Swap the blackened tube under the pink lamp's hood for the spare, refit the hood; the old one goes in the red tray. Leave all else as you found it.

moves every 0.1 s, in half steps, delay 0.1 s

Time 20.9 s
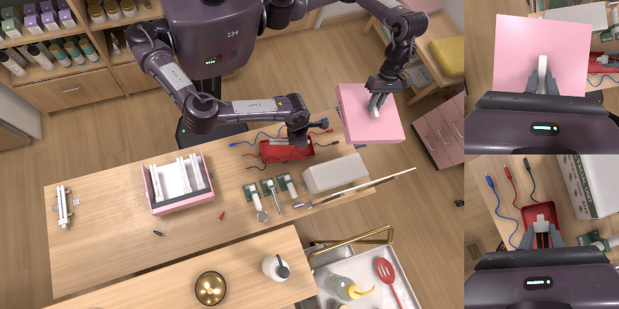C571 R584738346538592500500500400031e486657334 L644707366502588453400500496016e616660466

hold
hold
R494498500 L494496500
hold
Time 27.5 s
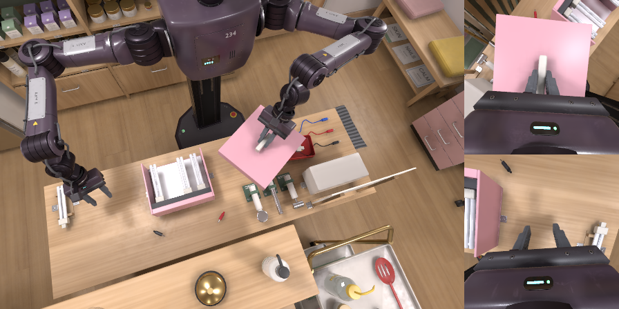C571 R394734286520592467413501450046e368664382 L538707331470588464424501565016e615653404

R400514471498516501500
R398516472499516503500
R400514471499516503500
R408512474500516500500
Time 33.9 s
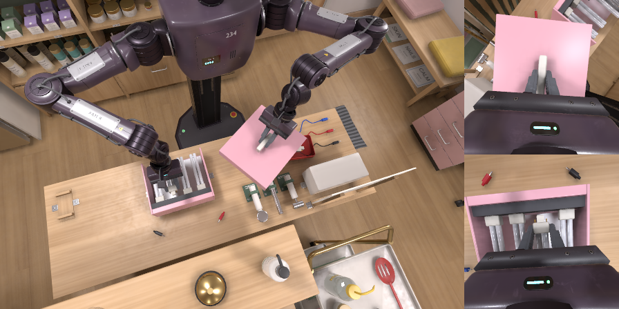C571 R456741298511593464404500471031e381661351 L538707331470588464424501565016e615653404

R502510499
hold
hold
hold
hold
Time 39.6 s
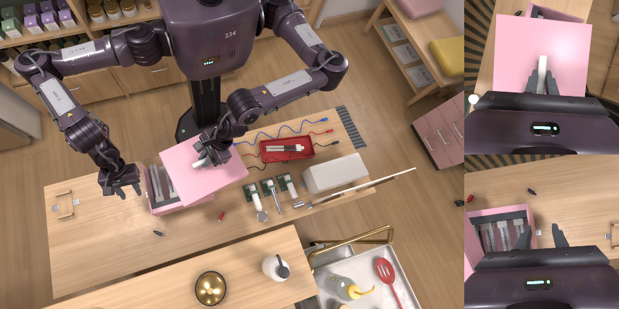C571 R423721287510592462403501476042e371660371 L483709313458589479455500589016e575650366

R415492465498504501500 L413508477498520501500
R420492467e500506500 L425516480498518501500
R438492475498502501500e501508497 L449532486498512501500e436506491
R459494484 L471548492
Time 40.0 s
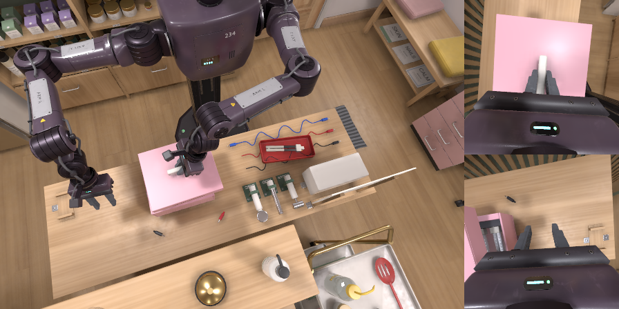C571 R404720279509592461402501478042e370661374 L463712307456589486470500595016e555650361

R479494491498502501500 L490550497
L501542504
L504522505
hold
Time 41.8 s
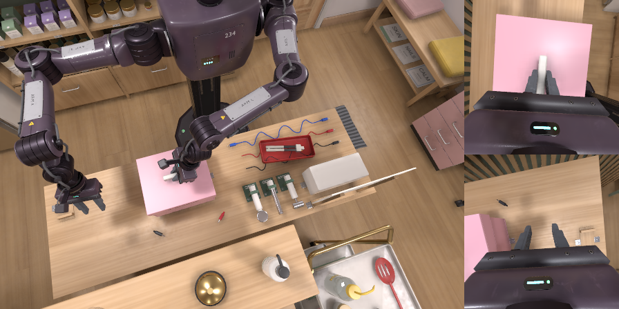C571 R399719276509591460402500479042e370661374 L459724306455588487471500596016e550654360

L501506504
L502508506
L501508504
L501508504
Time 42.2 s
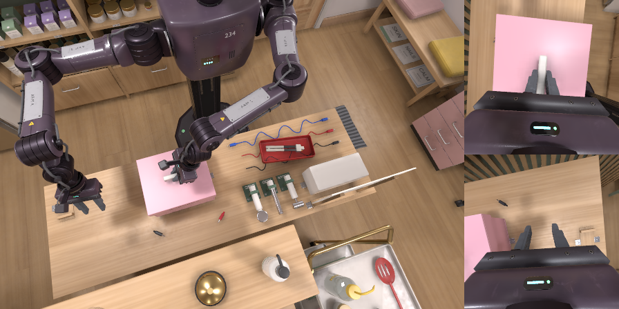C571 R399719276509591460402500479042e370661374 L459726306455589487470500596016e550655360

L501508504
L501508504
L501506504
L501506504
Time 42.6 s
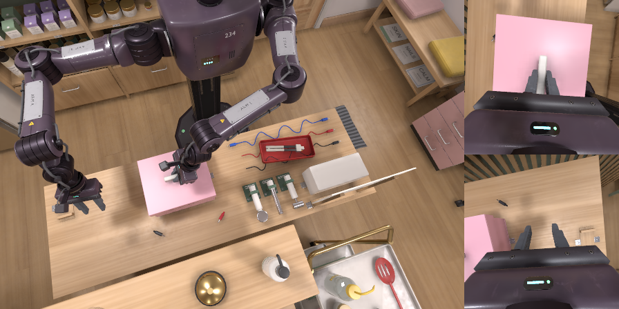C571 R399719276509591460402500479042e370661374 L459728306456589487470499596016e550657360

L501506504
L501506504
L503508503
L503508503
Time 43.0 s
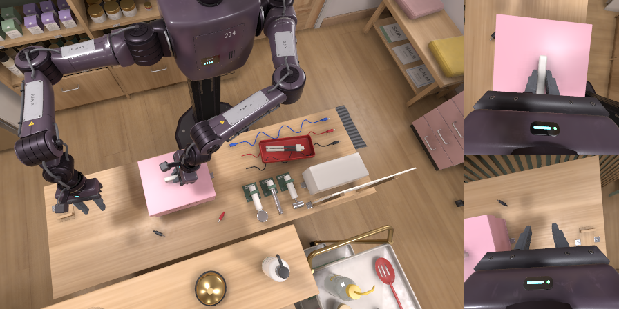C571 R399719276509591460402500479042e370661374 L459730306455589487470500596016e550658360

L501508504
L501506504
L501504504
hold
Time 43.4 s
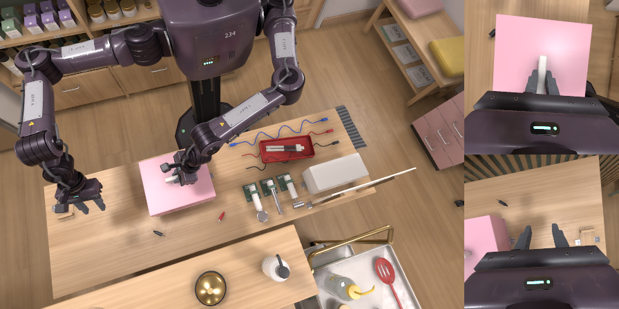C571 R399719276509591460402500479042e370661374 L459733306455589487470499596016e550659360

L503498503
hold
hold
L501498504500500500529
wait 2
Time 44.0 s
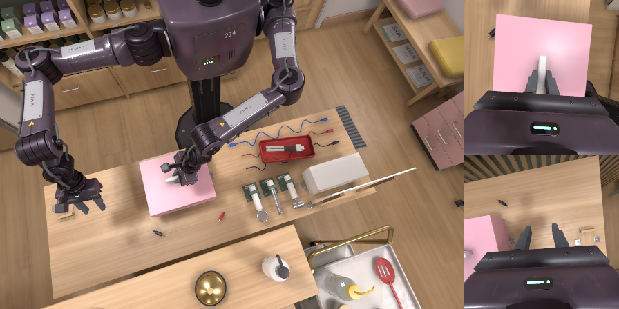C571 R399719276509591460402500479042e370661374 L459733306456589486470500596016e550659360

hold
hold
hold
L504494505
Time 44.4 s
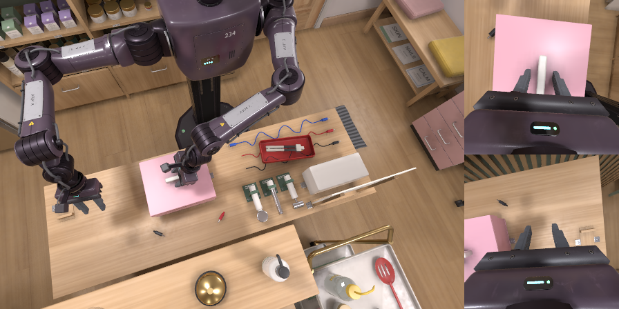C571 R399719276509591460402500479042e370661374 L459733306456589486470500596045e550659360

L511478506
L523458508
L533438513
L538426515
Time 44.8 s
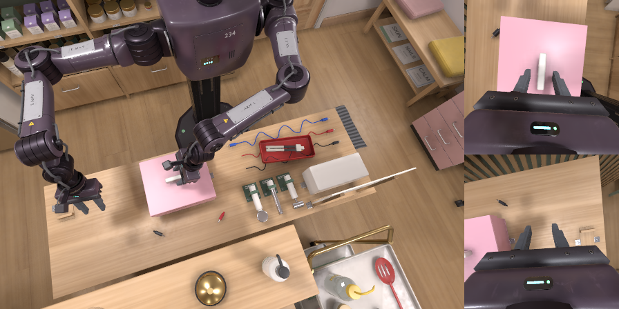C571 R399719276509591460402500479042e370661374 L463727307456589486470500596045e553657360

L539424517
L536432514
L528448510
L516468509
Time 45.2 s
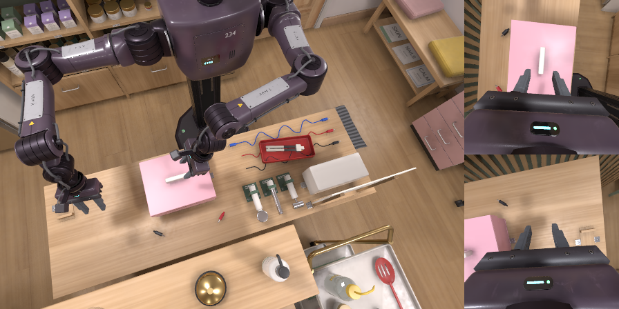C571 R399719276509591460402500479042e370661374 L470712309455588486470500595045e562649362

L507486506
hold
L501498502
hold
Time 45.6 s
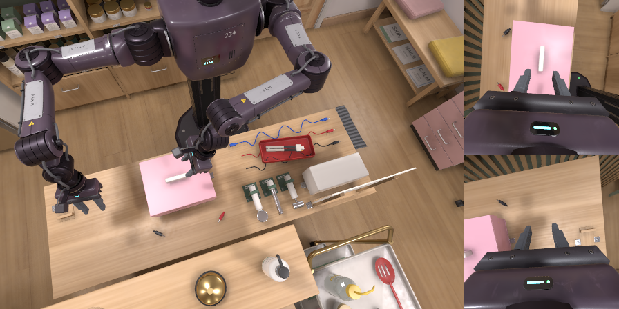C571 R399719276509591460402500479042e370661374 L472709310456589486470500596045e563647363

hold
hold
hold
hold
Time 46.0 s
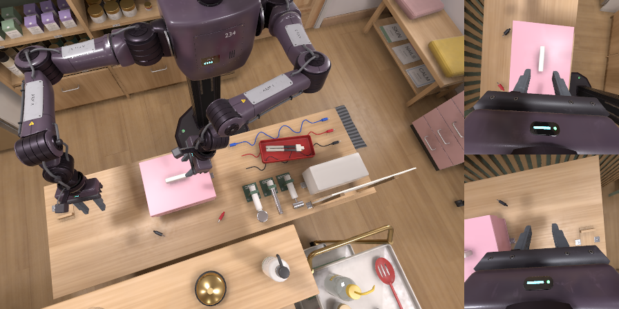C571 R399719276509591460402500479042e370661374 L472709310456589487470500596045e563647363

hold
hold
hold
hold
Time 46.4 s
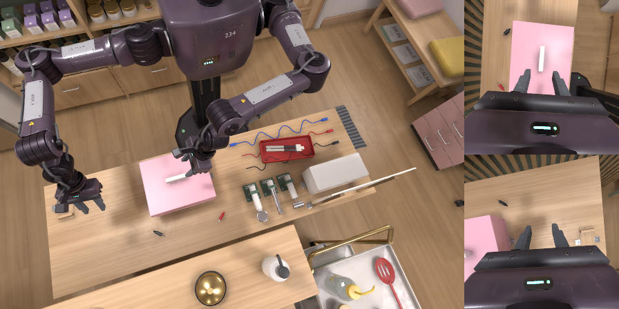C571 R399719276509591460402500479042e370661374 L472709310456589487470500596045e563647363

done
